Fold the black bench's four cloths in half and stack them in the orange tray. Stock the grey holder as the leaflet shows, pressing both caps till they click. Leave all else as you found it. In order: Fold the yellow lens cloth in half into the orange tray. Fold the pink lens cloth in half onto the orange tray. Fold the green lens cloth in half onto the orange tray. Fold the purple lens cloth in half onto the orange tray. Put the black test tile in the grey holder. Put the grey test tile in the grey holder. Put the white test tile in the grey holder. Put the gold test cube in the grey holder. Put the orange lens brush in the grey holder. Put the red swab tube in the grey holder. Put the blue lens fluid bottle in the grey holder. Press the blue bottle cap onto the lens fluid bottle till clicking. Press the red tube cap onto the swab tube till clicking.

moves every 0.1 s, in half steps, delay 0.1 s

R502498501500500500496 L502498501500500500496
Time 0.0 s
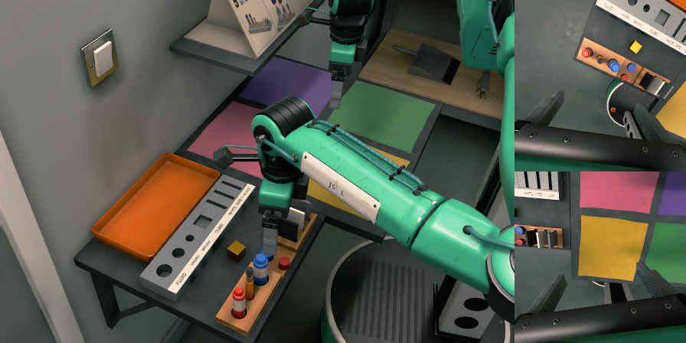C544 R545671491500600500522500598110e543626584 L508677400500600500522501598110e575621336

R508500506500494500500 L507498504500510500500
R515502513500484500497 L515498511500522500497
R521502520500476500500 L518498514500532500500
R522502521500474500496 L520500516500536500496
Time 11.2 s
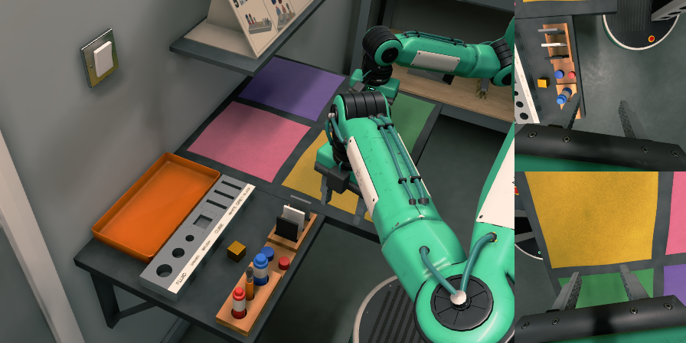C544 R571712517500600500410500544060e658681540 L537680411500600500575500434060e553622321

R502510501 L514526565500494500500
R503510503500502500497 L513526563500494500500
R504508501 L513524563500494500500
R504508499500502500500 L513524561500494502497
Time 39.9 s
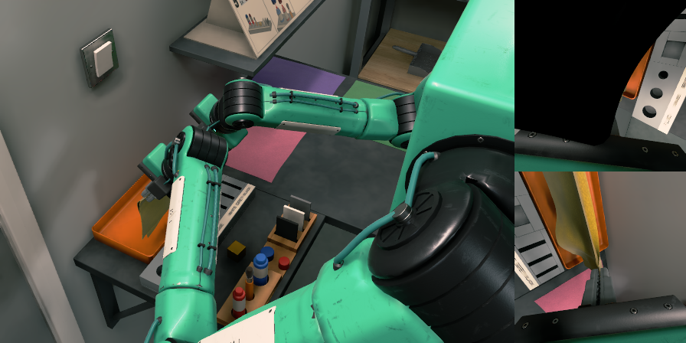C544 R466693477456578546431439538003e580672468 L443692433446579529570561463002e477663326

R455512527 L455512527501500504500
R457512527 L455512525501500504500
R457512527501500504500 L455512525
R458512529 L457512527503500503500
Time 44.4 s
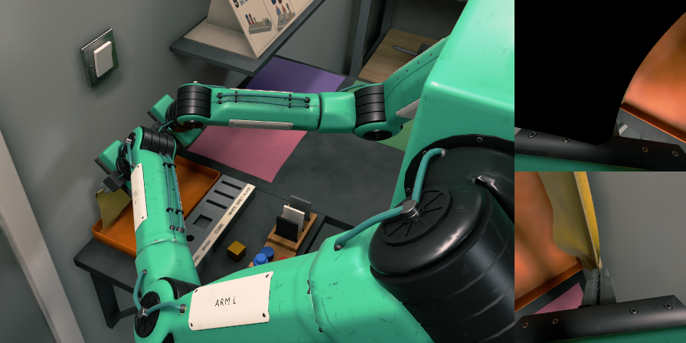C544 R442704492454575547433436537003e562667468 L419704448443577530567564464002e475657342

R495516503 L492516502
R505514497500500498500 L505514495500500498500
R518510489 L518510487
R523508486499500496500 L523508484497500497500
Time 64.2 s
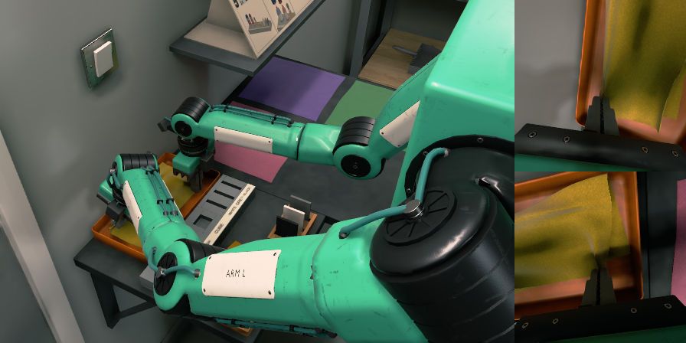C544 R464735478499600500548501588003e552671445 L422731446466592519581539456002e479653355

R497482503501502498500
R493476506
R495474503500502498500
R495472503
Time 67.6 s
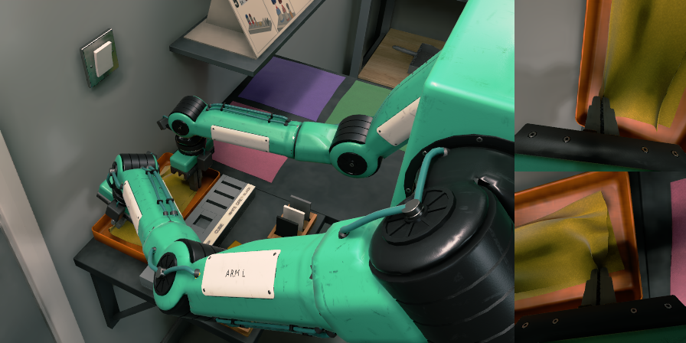C544 R464735479500600500551499586003e550671445 L422731446466592519581539456002e479653355

R512500489500494498500
R512502489
R509502494500498500500
hold
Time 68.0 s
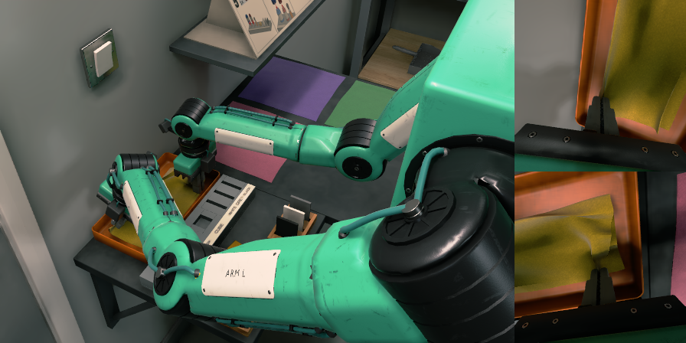C544 R466735477501600500548499588003e553672444 L422731446466592519581539456002e479653355

hold
hold
R504500501500500500510 L501498498500500500510
R507500502500500500515 L501498498500500500514
R507498504
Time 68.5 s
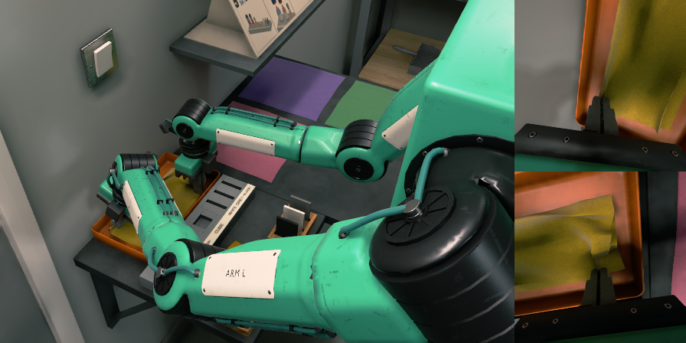C544 R466735477500600500548500588017e553673444 L422731446466592519581539456015e479653355

R508498506500500498509 L501498498500500500508
R506498507
R505494505500498500500 L501494498500500500503
R503486503500496500500 L505486497
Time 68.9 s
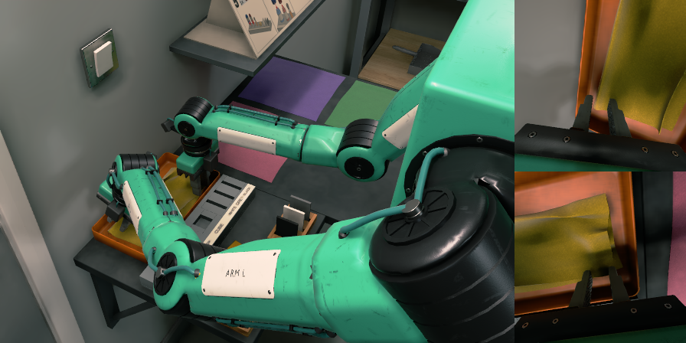C544 R467735479501600500548500588026e554672445 L422731446466592519581539456027e479653355

R502474501500494500505 L509476494500500498504
R498466500500494502500 L513470493498500499500
R500468498500494502503 L513468493498500499503
R500468498500494500500 L511470493499500496500
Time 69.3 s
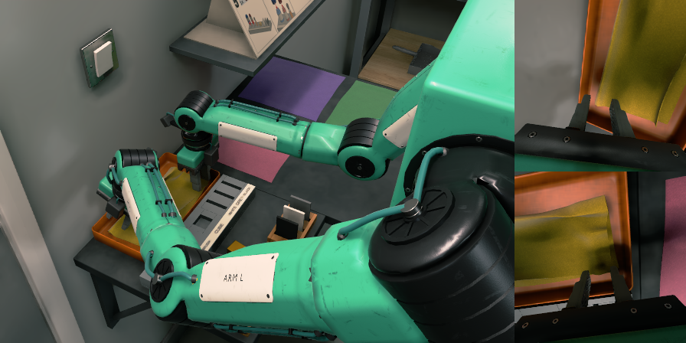C544 R467730479500600500544500590035e554673446 L423726446467593518581538456034e478654352

R500468498500490500503 L510472491499500496503
R505466495500480500500 L519470485497500495500
R514466488500468500503 L531470476494500491503
R518464487500462500500 L534468471493500489500
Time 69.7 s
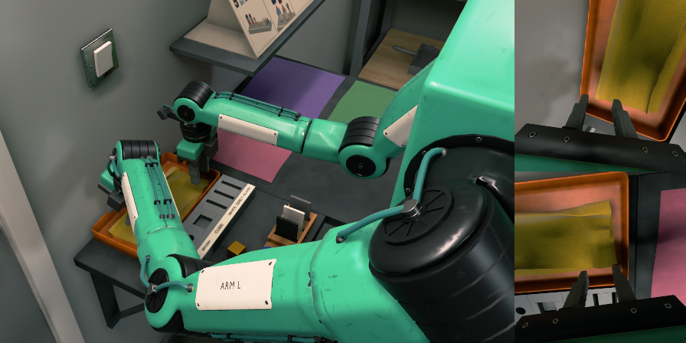C544 R467725479500600500537500593037e555673447 L426721444469594516582535455037e477655349

R518462487500460500503 L537468473495500489503
R518464487500460500500 L537470473495500489500
R518464487498462499504 L535472473493500487504
R518464487498462499500 L535470473493500487500
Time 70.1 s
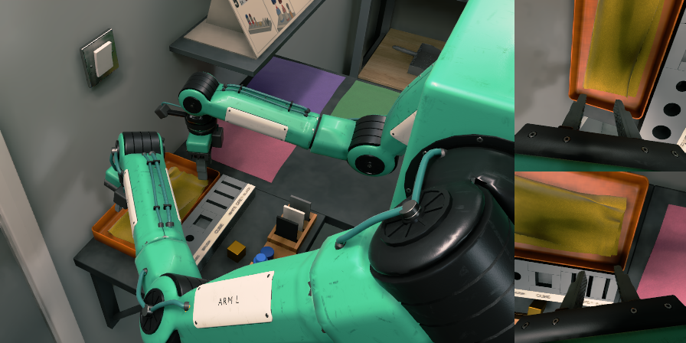C544 R470717477500600501509499600043e560674450 L433715438476596513585527454043e476657343

R516464490500462500503 L535468473493500489503
R518464487500460500500 L536468471495500489500
R518466487500464500500 L533470474495500489500
R510478491500478500500 L520482483
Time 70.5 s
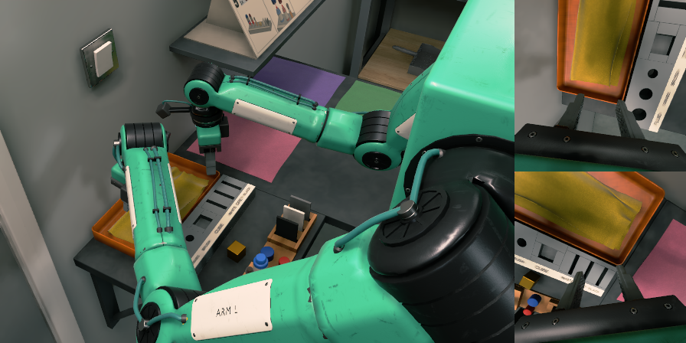C544 R474709474500600500477500597050e564674455 L441708432486599508587517453050e475659338

L509492494
hold
hold
R501498498500500500500
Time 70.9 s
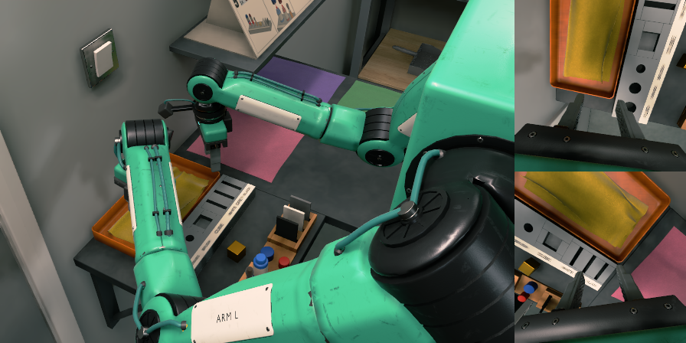C544 R475708474500600500471500596050e564673456 L442707431487599507587514453050e475659338

hold
L502498500
hold
L502498500
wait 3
R513492485503488503500 L517494484500500502500
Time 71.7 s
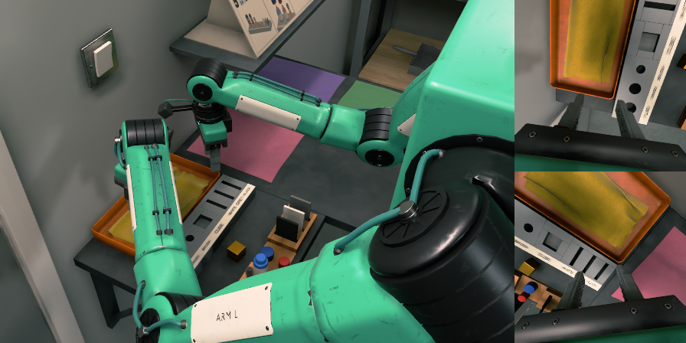C544 R475708473500600500471500596050e564673456 L443707431487599507587514453050e475659338

R522490470508478506500 L531490468501500504500
R528488462510474508500 L538488460503500505500
R527488460510474508500 L537488458504500507500
R528488462508472508500 L536488460504500507500
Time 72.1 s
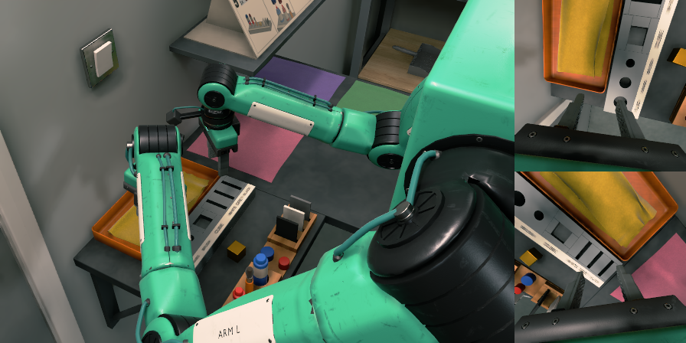C544 R480705467495600506456492589050e572676456 L449705424483598509586519453050e477663329

R524490463508472506500 L536490462503500505500
R524490465508474506500 L536490462503498505500
R526488463508474508500 L538488462503500505500
R526488463510474508500 L536488462503500505500
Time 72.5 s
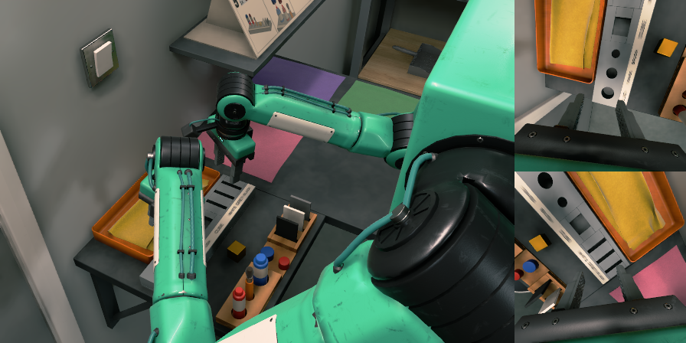C544 R485703459487599510440484578050e581677457 L457703417479597511585524454050e479666320

R528488462510474508500 L536488462503500505500
R526488463508472508500 L538490462501500506500
R526488463508472506500 L536490460502500508500
R524488463510474506500 L536488462504500507500
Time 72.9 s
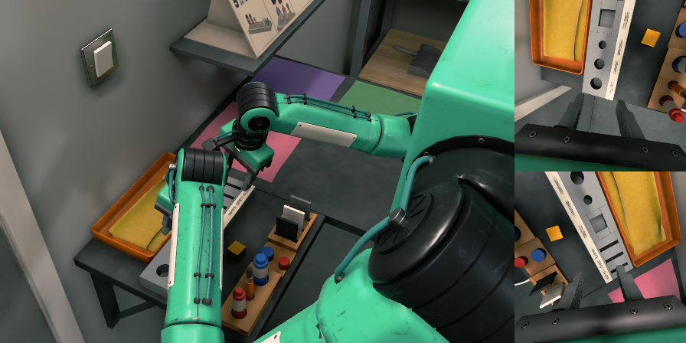C544 R489701453480597514428476565050e587678458 L463701410475596513584528454050e481668313

R526488463510474508500 L536488462503500505500
R525488461508474508500 L538488462503500505500
R524490465508476506500 L534490463503500505500
R515494478505484505500 L523492476
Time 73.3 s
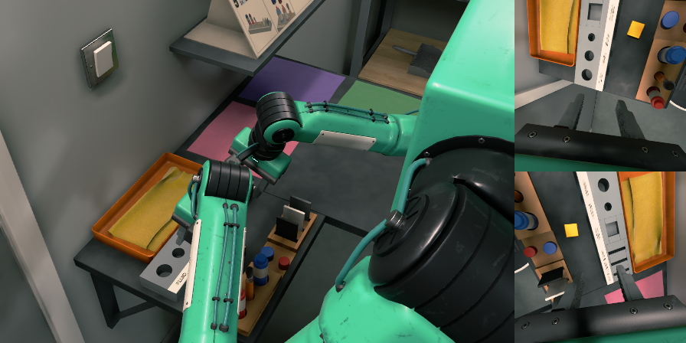C544 R495699445472595516419468549050e594677461 L471698402471594516583533455050e484670305

R506496490
hold
hold
hold
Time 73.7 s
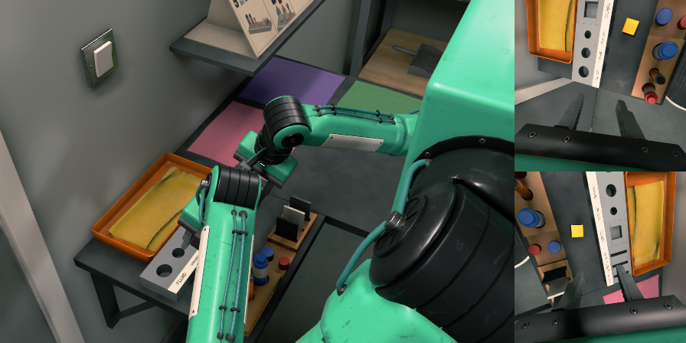C544 R496699443470594516417466544050e596677462 L472698400470594516583534455050e485670302

hold
B500498500
B499491500
B498481500
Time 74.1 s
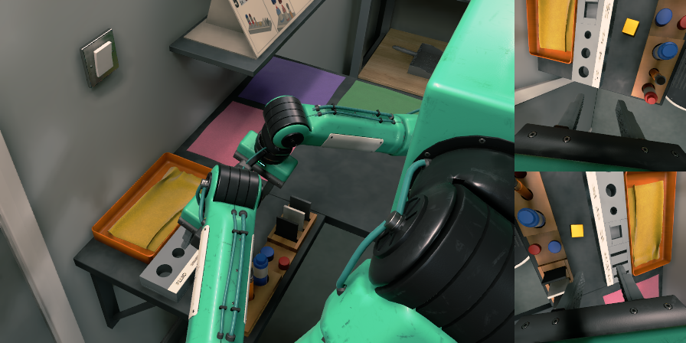C544 R496698444470594516417466544050e597677463 L473698401470594517583534455050e485670303

B497471500
B496462500
B496453499
B495446499
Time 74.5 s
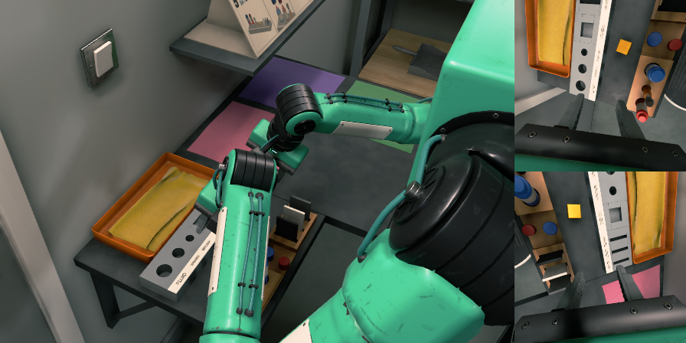C544 R503698454470594516417466545050e602677471 L480698411470594517583534455050e491670311

B494440500
B493436500
B493432499
B493429499
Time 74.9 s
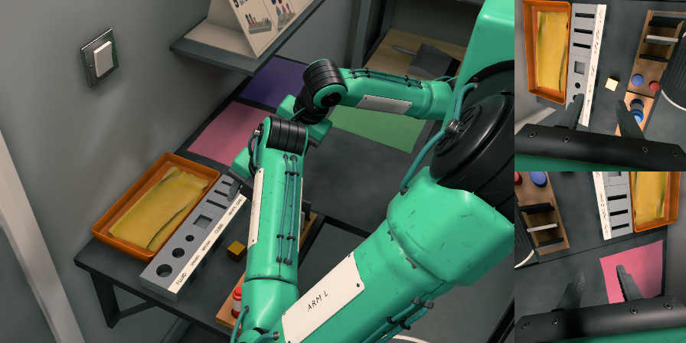C544 R518698476470594516417466545050e616677491 L494698433470594517583534455050e505670332

B494429500
B494430500
B493432499
B493436499
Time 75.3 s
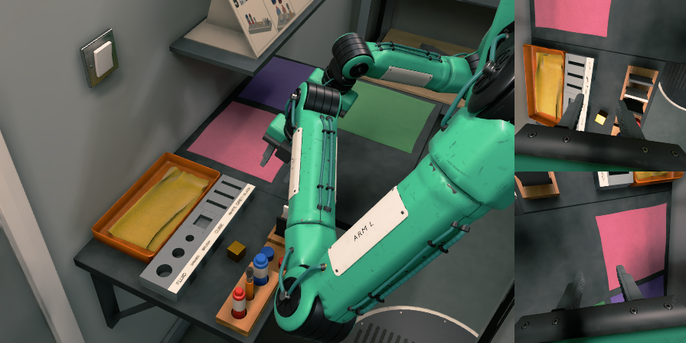C544 R536699504470594516417466545050e637677522 L513698461470594516583534455050e525670363

B494443499
B495449500
B496457500
B497465500
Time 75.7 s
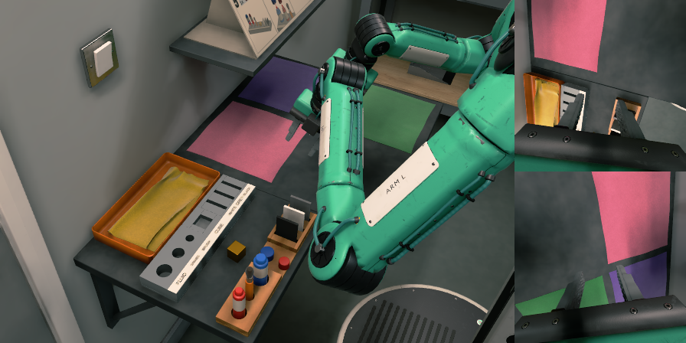C544 R549699522470594516417466545050e649677540 L526698480470594516582534455050e537670381

R499498496 B498475499
B499485500
hold
hold
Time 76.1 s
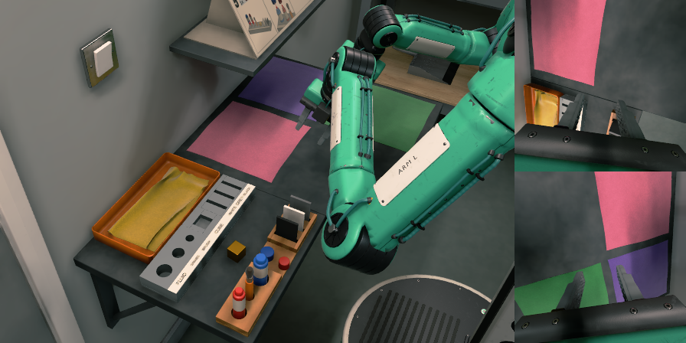C544 R553699529470594516417466545050e653677546 L530698486470594516582534455050e541670387

hold
hold
hold
hold
